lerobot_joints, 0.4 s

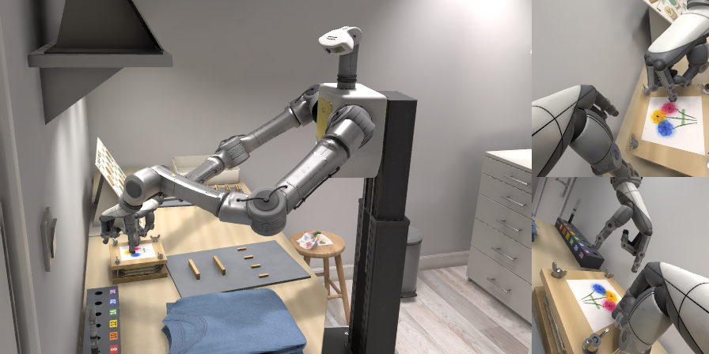R joints 58 12 -65 67 45 -27 20, 735 169 70, 16 33 -93, 60 72 35, 0, tips 22 47 87, 19 51 134, 7 47 80, -11 43 71. L joints 45 42 -32 81 60 -65 -5, 763 289 121, 0 1 -100, -83 57 0, 62, tips 10 0 135, 16 -108 135, 7 -47 80, -11 -44 71. Torso joints 762. Base. Camera 496 1715 772, -10 -95 -30, -99 10 2
{"right_j1.pos": 57.6, "right_j2.pos": 11.7, "right_j3.pos": -64.8, "right_j4.pos": 66.7, "right_j5.pos": 44.9, "right_j6.pos": -27.0, "right_j7.pos": 20.1, "right_grip.pos": 0, "right_thumb_x.pos": 22.5, "right_thumb_y.pos": 47.5, "right_thumb_z.pos": 86.7, "right_index_x.pos": 18.7, "right_index_y.pos": 50.8, "right_index_z.pos": 134.1, "right_middle_x.pos": 6.9, "right_middle_y.pos": 47.3, "right_middle_z.pos": 80.3, "right_ring_x.pos": -10.9, "right_ring_y.pos": 43.5, "right_ring_z.pos": 71.4, "left_j1.pos": 44.7, "left_j2.pos": 42.2, "left_j3.pos": -31.7, "left_j4.pos": 81.5, "left_j5.pos": 60.1, "left_j6.pos": -64.9, "left_j7.pos": -4.8, "left_grip.pos": 59, "left_thumb_x.pos": 10.2, "left_thumb_y.pos": -0.1, "left_thumb_z.pos": 135.1, "left_index_x.pos": 16.0, "left_index_y.pos": -108.5, "left_index_z.pos": 135.3, "left_middle_x.pos": 6.7, "left_middle_y.pos": -47.2, "left_middle_z.pos": 80.4, "left_ring_x.pos": -10.7, "left_ring_y.pos": -43.5, "left_ring_z.pos": 71.4, "t1.pos": 761.8, "forward.pos": 0.0, "left.pos": 0.0, "turn_left.pos": 0.0}

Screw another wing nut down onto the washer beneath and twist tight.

{"right_j1.pos": 57.7, "right_j2.pos": 10.6, "right_j3.pos": -65.9, "right_j4.pos": 63.8, "right_j5.pos": 46.5, "right_j6.pos": -26.2, "right_j7.pos": 18.8, "right_grip.pos": 0, "right_thumb_x.pos": 22.8, "right_thumb_y.pos": 47.7, "right_thumb_z.pos": 86.7, "right_index_x.pos": 16.7, "right_index_y.pos": 61.9, "right_index_z.pos": 136.1, "right_middle_x.pos": 6.9, "right_middle_y.pos": 47.2, "right_middle_z.pos": 80.8, "right_ring_x.pos": -10.2, "right_ring_y.pos": 43.4, "right_ring_z.pos": 71.3, "left_j1.pos": 44.7, "left_j2.pos": 41.8, "left_j3.pos": -31.7, "left_j4.pos": 80.8, "left_j5.pos": 59.1, "left_j6.pos": -64.5, "left_j7.pos": -3.5, "left_grip.pos": 69, "left_thumb_x.pos": 9.3, "left_thumb_y.pos": 7.1, "left_thumb_z.pos": 132.9, "left_index_x.pos": 16.2, "left_index_y.pos": -108.9, "left_index_z.pos": 135.0, "left_middle_x.pos": 6.4, "left_middle_y.pos": -47.4, "left_middle_z.pos": 80.5, "left_ring_x.pos": -10.8, "left_ring_y.pos": -43.5, "left_ring_z.pos": 71.0, "t1.pos": 760.5, "forward.pos": 0.1, "left.pos": 0.1, "turn_left.pos": 0.0}
